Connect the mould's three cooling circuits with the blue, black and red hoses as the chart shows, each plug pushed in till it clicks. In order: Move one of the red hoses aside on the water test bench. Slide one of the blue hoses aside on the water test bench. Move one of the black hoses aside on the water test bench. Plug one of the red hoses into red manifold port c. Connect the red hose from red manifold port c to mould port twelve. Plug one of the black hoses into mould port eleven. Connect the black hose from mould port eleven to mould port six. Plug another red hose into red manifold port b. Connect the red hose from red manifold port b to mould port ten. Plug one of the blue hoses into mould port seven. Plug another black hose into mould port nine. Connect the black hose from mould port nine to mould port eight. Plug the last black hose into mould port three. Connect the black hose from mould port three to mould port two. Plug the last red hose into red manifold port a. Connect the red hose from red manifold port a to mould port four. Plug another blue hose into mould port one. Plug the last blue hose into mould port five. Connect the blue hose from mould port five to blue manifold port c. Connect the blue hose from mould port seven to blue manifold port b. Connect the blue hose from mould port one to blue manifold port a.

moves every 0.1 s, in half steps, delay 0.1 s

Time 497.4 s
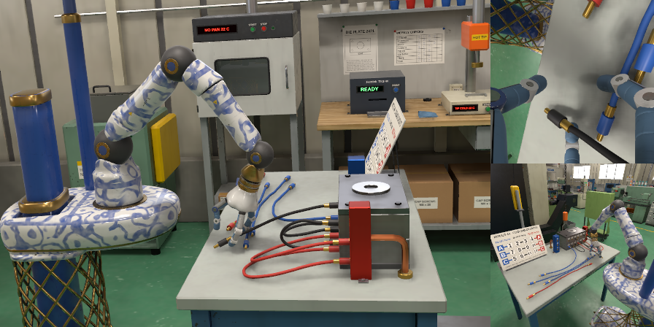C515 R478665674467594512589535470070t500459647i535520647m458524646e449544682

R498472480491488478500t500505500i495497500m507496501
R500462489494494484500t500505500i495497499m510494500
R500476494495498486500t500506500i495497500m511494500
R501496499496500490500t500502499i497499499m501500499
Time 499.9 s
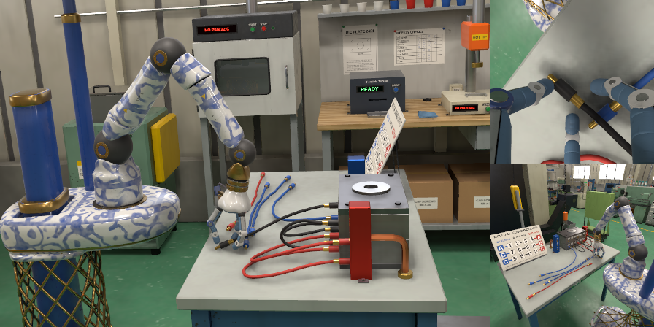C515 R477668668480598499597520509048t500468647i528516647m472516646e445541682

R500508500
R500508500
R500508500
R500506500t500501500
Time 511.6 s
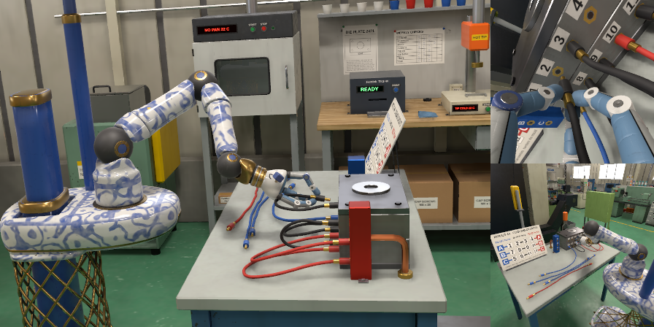C515 R537646679590541488459591505006t500480645i506504643m495503643e460580755

hold
hold
R499500499
hold
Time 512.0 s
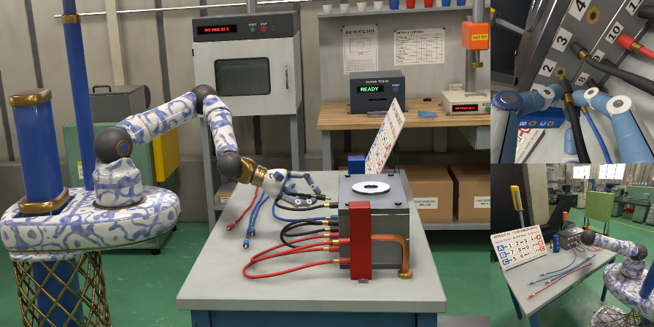C515 R537646679591540488460592506006t500480645i506504643m495503643e459583757

hold
Re500524511
Re498536518
Re498528513
hold
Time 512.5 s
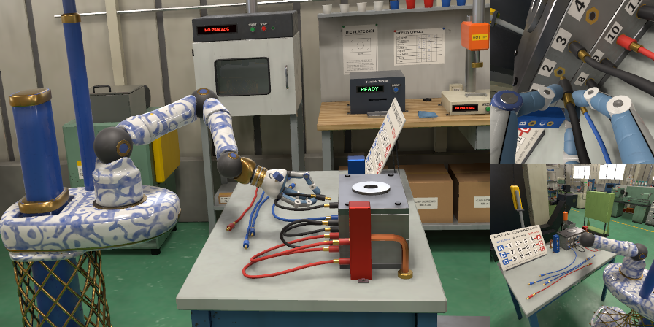C515 R537646679591540488460592506006t500480645i506504643m495503643e459589759

hold
hold
hold
R500500497 B500501500
R499500493 B500503500
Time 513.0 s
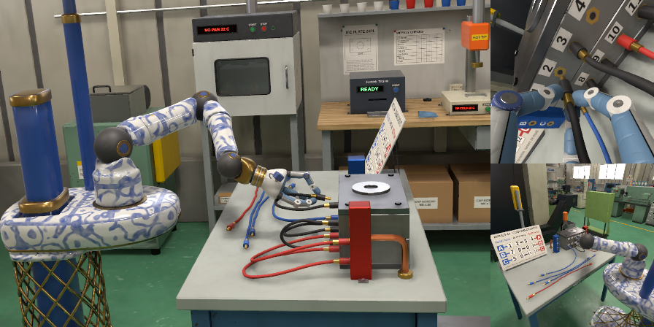C515 R537646679591540488460592506006t500480645i506504643m495503643e459589759

R499500493 B501504500
R499500490 B501504500
R499500487 B501505500
R498498486 B500507500
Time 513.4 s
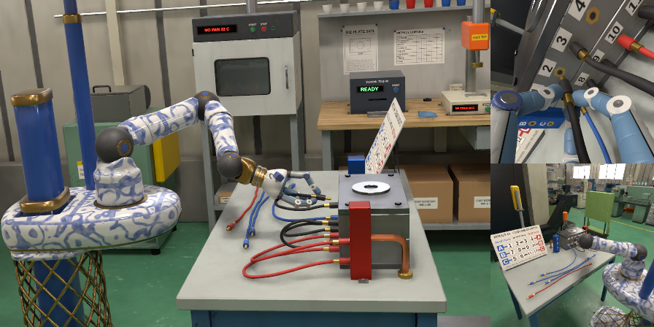C515 R537646679591540488460592506006t500480645i506504643m495503643e461589759

R499498484 B501508500
R498500483 B501509500
R497502479 B501510500
R495500477 B501511500
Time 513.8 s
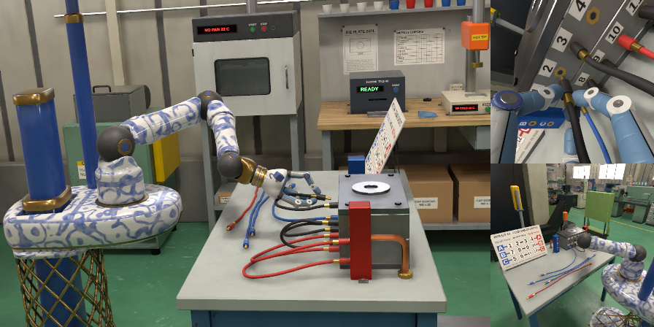C515 R537646679591540488460592506006t500480645i506504643m495503643e464589760

R498498477 B501512500
R498500474 B502512500
R497500473 B502513500
R497500470 B501514500
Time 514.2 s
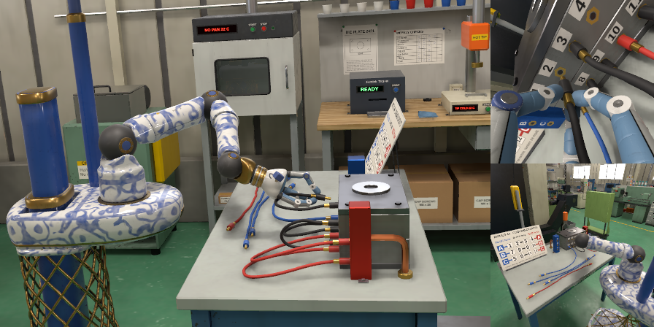C515 R537646679591540488460592506006t500480645i506504643m495503643e468589761

R496498472e515510481 B501514500
R494498470 B502515500
R496500469 B502516500
R496500469 B502516500
